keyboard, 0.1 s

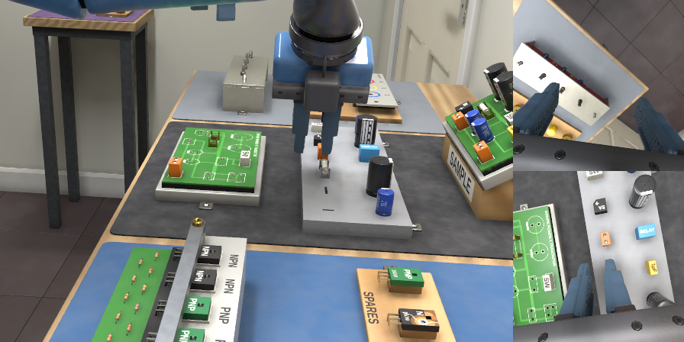R 73 244 699, 2 91 42, 100 0 -5, 19. L -63 169 1089, 0 100 0, -46 0 89, 94. Base. Camera 298, 2 38 93, 100 -4 0

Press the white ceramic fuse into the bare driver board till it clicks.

R> d4 f1 i1
